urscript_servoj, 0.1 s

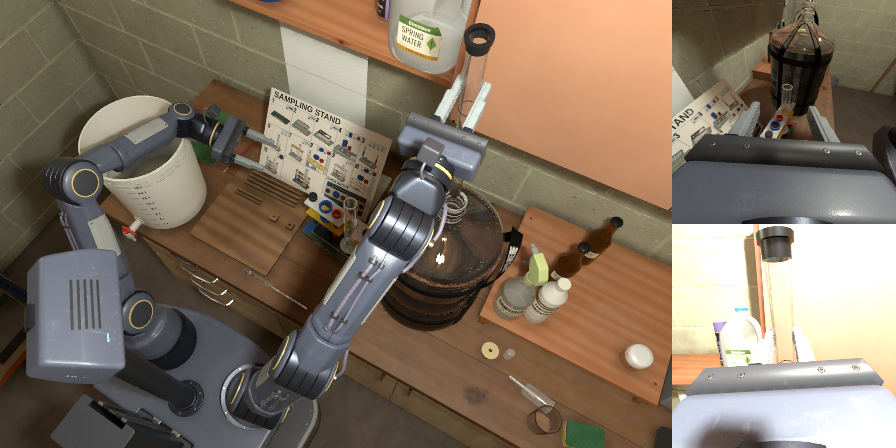R joints -11 11 -3 24 -4 42 -22, 522 -357 910, 97 2 25, 1 -100 6, 27. L joints 10 26 6 83 55 69 -106, 552 109 395, 23 -93 -29, -97 -23 -1, 69. Torso joints 580. Base. Camera 8 -456 1448, 39 25 -89, 51 -86 -2
servoj([-0.1974, 0.1993, -0.0448, 0.4178, -0.0639, 0.7275, -0.3757]) # right
rq_move(193) # right
servoj([0.1804, 0.4566, 0.0985, 1.4561, 0.9554, 1.2080, -1.8434]) # left
rq_move(96) # left
set_torso([0.580])
set_base([0.000, 0.000, 0.0000])

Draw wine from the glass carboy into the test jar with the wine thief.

servoj([-0.1804, 0.2200, -0.0518, 0.4253, -0.0593, 0.7179, -0.3608]) # right
rq_move(255) # right
set_base([0.000, 0.000, -0.0001])
